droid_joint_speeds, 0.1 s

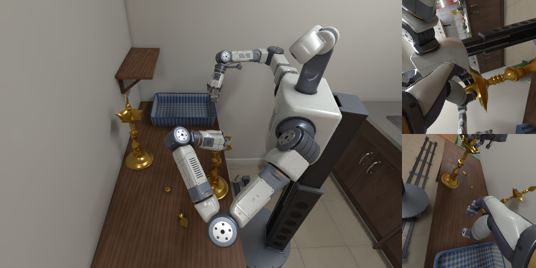R joints 94 82 -91 116 120 -68 -52, 412 -294 1093, 0 -1 -100, 16 99 -1, 35, tips 15 22 124, 24 72 125, 6 72 125, -10 41 66, -21 39 59. L joints 37 39 -27 115 134 -105 -131, 327 106 1131, -13 -87 -47, 99 -13 -3, 22, tips 17 -26 124, 24 -63 125, 7 -63 124, -10 -43 56, -22 -42 51. Torso joints 769. Base. Camera 261 772 1721, 16 -75 -64, -97 -24 4

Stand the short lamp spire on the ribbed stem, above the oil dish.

[-0.01, -0.68, 0.17, 0.02, 0.27, -0.36, -0.38, 0.61, 0.000, 0.000, 0.000, 0.000, 0.000, 0.000, 0.000, 0.000, 0.000, 0.000, 0.000, 0.000, 0.000, 0.000, 0.000, 0.03, 0.02, 0.03, 0.01, 0.05, -0.01, 0.03, 0.66, -0.002, 0.060, 0.001, 0.000, -0.072, 0.000, 0.000, -0.066, 0.000, 0.003, 0.005, 0.015, -0.002, 0.010, 0.010, -0.001, 0.000, 0.000, 0.00]
